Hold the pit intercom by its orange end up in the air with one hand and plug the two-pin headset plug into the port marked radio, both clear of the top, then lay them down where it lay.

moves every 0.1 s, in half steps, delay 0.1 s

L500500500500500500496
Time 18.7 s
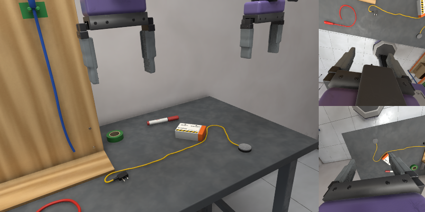C521 R566525403500600500412500453094e649465390 L482519347500600500588500547094e555447309

R498502501500504503500 L498504501
R496508501498510504500 L498510504501500502495
R490518504496524511500 L495522510504498502500
R484530509496538517500 L492536515507496505496e486498496
R477540513496554525500 L490552522508496506500e480498499
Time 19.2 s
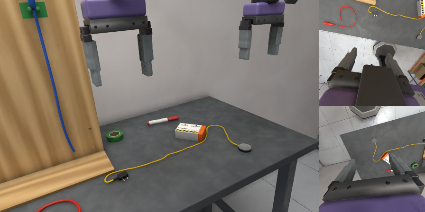C521 R565526403497600499409496460094e649466391 L482521347499600501588500548080e555447309

R472548517494566529500 L487562527511494506495e478502506
R469554516492574534500 L487570530511494506500
R469556519492576536500 L485572532512494508496
R467558521490578538500 L484574533512494508500
R469556522490578538500 L484574533514494509496
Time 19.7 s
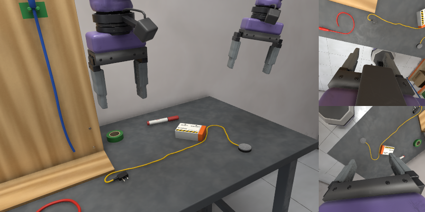C521 R559536407475597502403475506094e655473396 L479534353495600508586500551072e551448311

R469556522490578538500 L482574531514494509500
R469556522490576538500 L482574531514494509495
R469556522486574539500 L484574530512494508500
R469554519481572538500 L484572530512494508496e474522531
R469554519473568542500 L485572532512494508500e473524529
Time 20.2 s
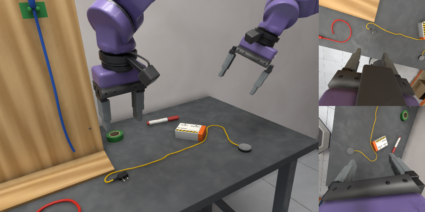C521 R552548411455588514430456556094e659479400 L475549360489598516584501555058e545451316

R469554519467564545500 L484572533514494509495
R471556518462560547500 L484574533514494509500
R471554518459558550500 L482572531514494509496
R471554518459556550500 L484572530512494508500
R469552519459556550500 L484572530512492508497
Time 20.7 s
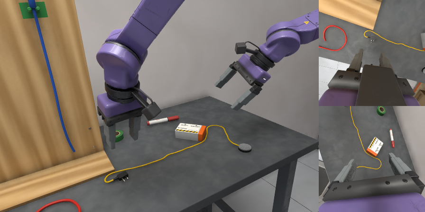C521 R546559415436575518478460589094e660489404 L472564366482595524581501558050e538456322

R470552521459556550500 L484572530512494508500
R472552522460556551500 L485570529511494506497
R472558522464552547500 L486568526508496506500
R472564522469546541500 L487564522
R472570522477536531500 L489560518503498503500
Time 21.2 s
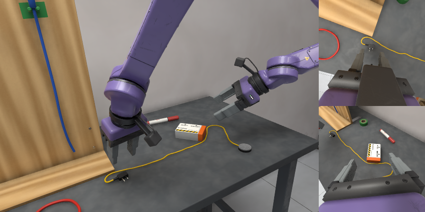C521 R540570419422557526523487596094e663512407 L469579372477593530579500561044e527463325

R472572519484524522500 L491552514
R475564514 L492542509
R482550510 L495530507
R490530504 L495518504
R497514503 L498508501
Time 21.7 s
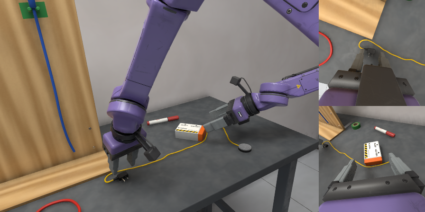C521 R535583422420550532537500593094e660531405 L467588374476592530579500562044e520470327

hold
hold
R500500500500500500495 L500500500500500500497
R496504501 L500502500500500500497
R494508502500500500495 L498504501
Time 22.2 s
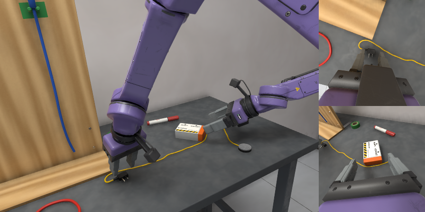C521 R535584422420550532537500593089e659532405 L467589375476592530579500562041e519470327

R488514505 L498510504
R484520506500500500494 L497516505500500500496
R478528509 L495520507
R475534508 L494522508
R477534510 L494522508
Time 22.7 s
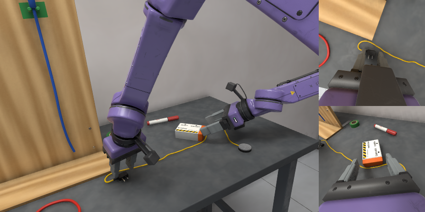C521 R531588423420550532537500593078e656534404 L466592375476592530578500562037e518472328

R478530509 L495522507500502500500
R485524508 L494516505
R488516505 L497512503
hold
hold
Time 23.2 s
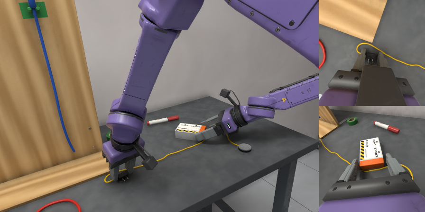C521 R528593425420550532537500593078e651538402 L465596377476592530579500561037e516476329

hold
R500500500500500500460 L500500500500500500463
R500500500500500500460
R500500500500500500460
R500500500500500500490
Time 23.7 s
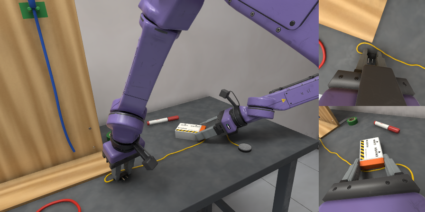C521 R528593425420550532537500593065e651538402 L465595377476592530579500561027e516476329

R500500500500500500490
R500500500500500500490
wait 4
R500494500 L502494499
R499484498 L503486495502498499500
R499468496 L509470492502494499500e521476497
R499452490502500499500 L513456491502490496500e538468501
R499440474503496495500 L526444499501482492500
R500432457505494490500 L537440512501470486500
